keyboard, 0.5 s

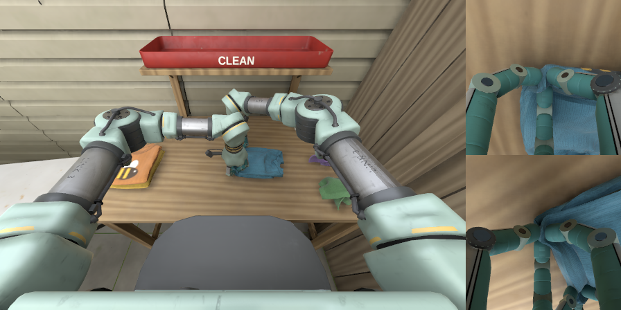R 16 522 497, 4 100 0, 49 -2 -87, 4, tips 0 -11 142, 9 5 141, -9 4 141. L 9 518 380, 4 99 10, -50 -7 86, 7, tips 0 13 143, 10 -4 143, -11 -5 143. Base. Head 0 48. Camera 539, 0 75 67, 100 0 0

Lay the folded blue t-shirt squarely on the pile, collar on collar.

R> f3 z5 thumb 0 2 0 index -1 -1 1 middle 1 -1 0 L> f1 z2 thumb 0 -11 -7 index -14 8 -12 middle 14 8 -11
